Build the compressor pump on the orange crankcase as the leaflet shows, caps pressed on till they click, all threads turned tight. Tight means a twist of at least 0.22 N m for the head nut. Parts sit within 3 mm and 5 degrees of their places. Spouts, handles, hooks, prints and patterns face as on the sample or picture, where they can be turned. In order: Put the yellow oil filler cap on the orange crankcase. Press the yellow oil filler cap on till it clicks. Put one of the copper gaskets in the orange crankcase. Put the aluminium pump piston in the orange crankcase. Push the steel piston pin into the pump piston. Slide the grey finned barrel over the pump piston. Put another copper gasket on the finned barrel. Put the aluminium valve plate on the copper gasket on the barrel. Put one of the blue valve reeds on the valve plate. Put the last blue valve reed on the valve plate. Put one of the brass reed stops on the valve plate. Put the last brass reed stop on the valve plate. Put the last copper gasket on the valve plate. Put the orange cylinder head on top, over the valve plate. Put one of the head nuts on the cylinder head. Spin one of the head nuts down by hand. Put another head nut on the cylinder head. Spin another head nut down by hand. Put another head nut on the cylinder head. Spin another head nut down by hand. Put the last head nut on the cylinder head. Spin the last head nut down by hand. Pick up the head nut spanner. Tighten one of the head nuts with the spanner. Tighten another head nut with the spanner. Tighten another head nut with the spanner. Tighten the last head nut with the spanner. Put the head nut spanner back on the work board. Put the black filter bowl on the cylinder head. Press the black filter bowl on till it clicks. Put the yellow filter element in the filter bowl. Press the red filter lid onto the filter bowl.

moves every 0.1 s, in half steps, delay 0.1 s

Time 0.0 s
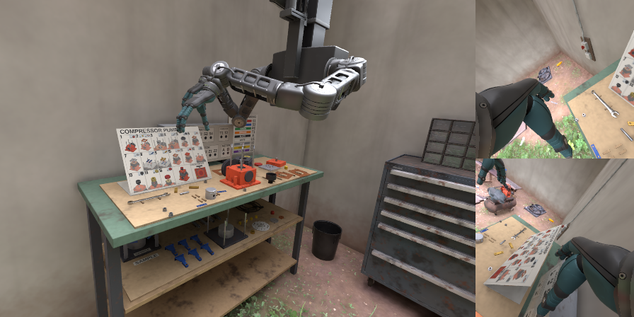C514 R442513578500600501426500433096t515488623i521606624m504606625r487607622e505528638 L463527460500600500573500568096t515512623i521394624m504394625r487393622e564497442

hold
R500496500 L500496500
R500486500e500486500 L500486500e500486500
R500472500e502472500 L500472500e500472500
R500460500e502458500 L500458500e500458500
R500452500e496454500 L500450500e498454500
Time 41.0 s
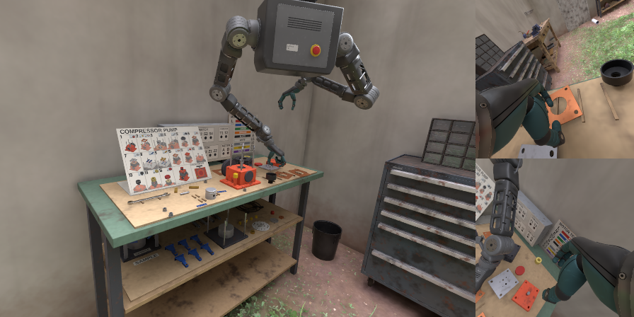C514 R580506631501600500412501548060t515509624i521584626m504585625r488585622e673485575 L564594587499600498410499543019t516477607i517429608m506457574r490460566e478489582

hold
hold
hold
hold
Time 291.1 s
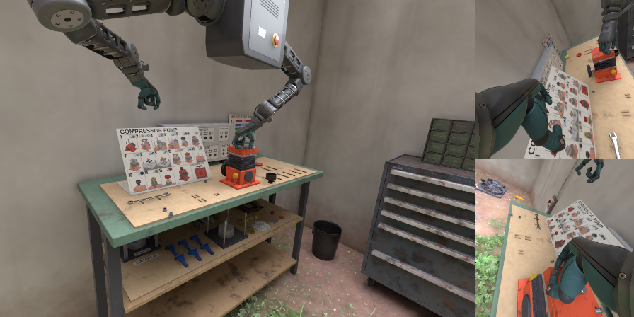C514 R510558527499600501403500477006t518531607i518562608m506543573r490540565e583462592 L410517494499600500471500404030t515484607i516422608m506456574r490460566e407456383

R498498500498428502500
R498498500498436502500
R500500500500440500500
R498500498500440500500
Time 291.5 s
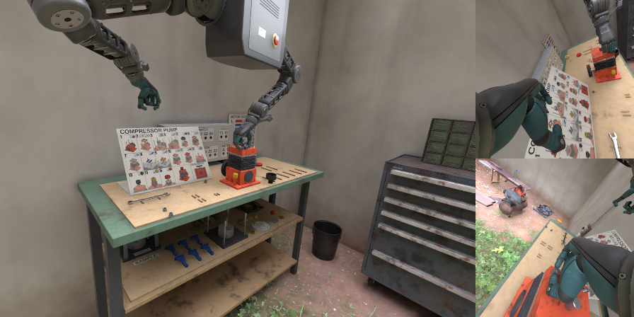C514 R510558527499600500428499430006t518531607i518562608m506543574r490540566e572459603 L410517494499600500471499404030t515484607i516422608m506456574r490460566e407456383

R500500498500438500500
R500500498500436500500
R500500500500432500500
R500500498500418500500
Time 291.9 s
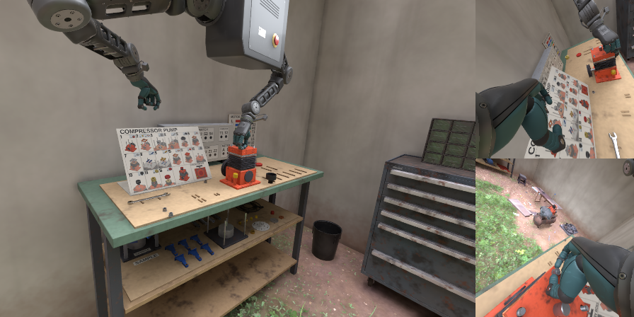C514 R510558527499600500464500407006t518531607i518562608m506543574r490540566e561459609 L410516494499600500471499404030t515484607i516422608m506456574r490460566e407456383

R498500498500402500500
R498500498500392500500e394540507
R500500498502388500500
R500500498502386500500
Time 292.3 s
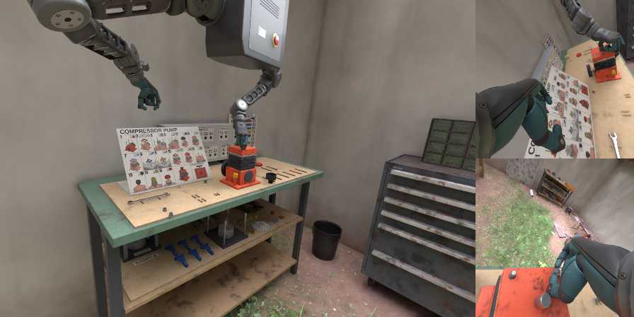C514 R509558527498600500527500404006t518531607i518562608m506543574r490540566e545465612 L410516494499600500471499404030t515484607i516422608m506456574r490460566e407456383

R502500498502386498500
R500500498502386498500
R500500498502386500500
R500500498502386500500e377530449
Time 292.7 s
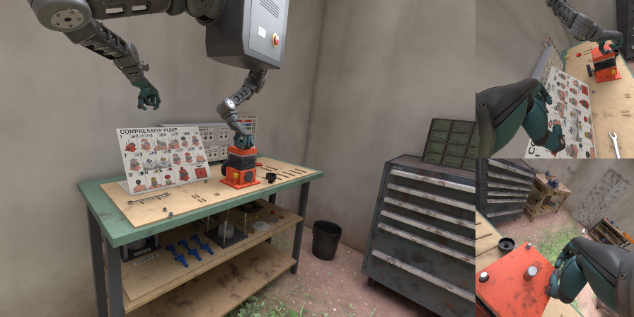C514 R510558526499600500592501461007t518531607i518562608m506543574r490540566e515476606 L410517494499600500471499404030t515484607i516422608m506456574r490460566e407456383

R500500500502386500500
R498500500502386500500t499501499
R500500498500386502500
R500500498500386502500
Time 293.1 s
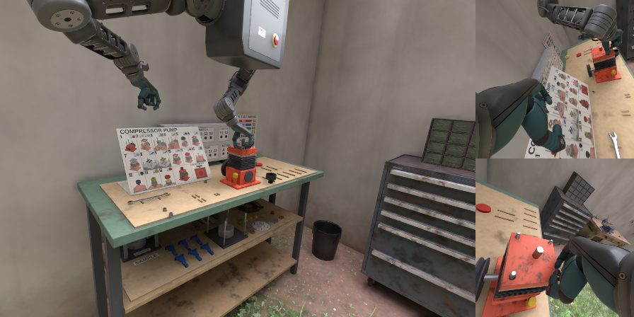C514 R510558527500600500596500529007t518531607i518562608m506543574r490540566e498479597 L410516494499600500471499404030t515484607i516422608m506456574r490460566e407456383

R500500498502394500500e428510428
R500500498502432500500
hold
R502500498500496500500
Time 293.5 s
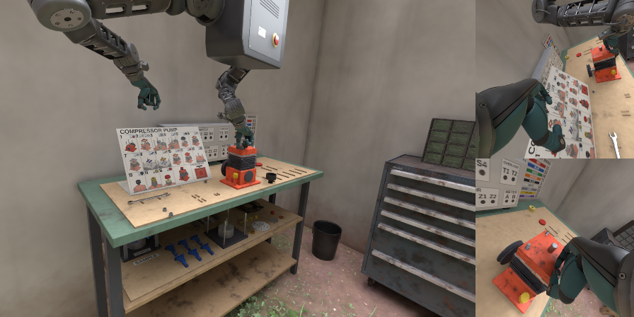C514 R510558526499600500554500584007t518531606i518562608m506543574r490540566e483480584 L410516494499600500471499404030t515484607i516422608m506456574r490460566e407456383

R500500498
hold
Ri500495500
hold
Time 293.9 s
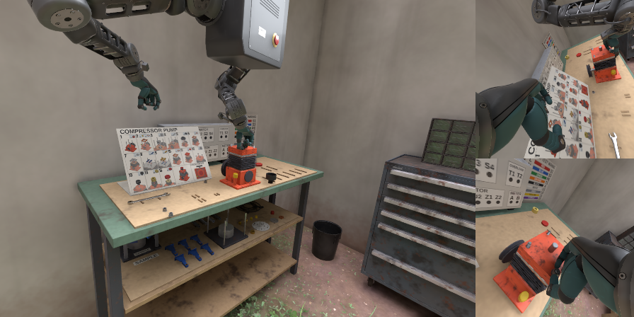C514 R510558526499600500553500585006t517531606i518562608m506543574r490540566e483480583 L410516494499600500471500404030t515484607i516422608m506456574r490460566e407456383

Ri499500500
Rt500503499i500500499m500500499r500500499
Rt501506498i501498498m500500497r500500497
Rt501506497i501496497
Rm500500497r500500497
